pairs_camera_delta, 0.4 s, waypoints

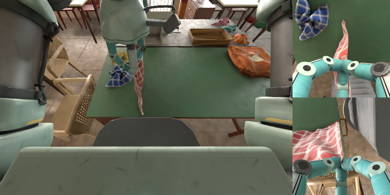R -42 -83 278, 0 53 85, -65 65 -40, 0, tips 0 -9 143, 5 5 142, -5 3 142. L -42 -324 424, 0 53 85, 91 -36 22, 0, tips 0 8 142, 7 0 141, -8 -2 142. Base. Head 0 58. Camera 1388, 0 -53 -85

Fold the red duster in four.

R: position x=+0 y=+0 z=+0 grip=+25 thumb thumb_x=+0 thumb_y=+22 thumb_z=-15 index index_x=-26 index_y=-17 index_z=-24 middle middle_x=+26 middle_y=-15 middle_z=-23 | L: position x=+0 y=+0 z=+0 rotation rx=+0.1 ry=+0.0 rz=+0.0 grip=+22 thumb thumb_x=+0 thumb_y=-19 thumb_z=-14 index index_x=-26 index_y=+12 index_z=-22 middle middle_x=+28 middle_y=+13 middle_z=-22 | base forward=+0 left=+0 turn_left=+0.0 | head pan=-0.2 tilt=-0.1
